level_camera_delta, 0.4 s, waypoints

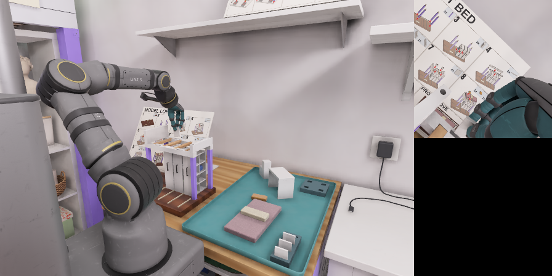R -121 207 938, -5 100 9, 53 -5 84, 0, tips 13 33 105, 20 46 106, 6 46 106. Base. Camera 438, 0 26 97, 100 2 0

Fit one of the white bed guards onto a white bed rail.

R499510500502501500499t501506498i499497499m500497499 B500500500
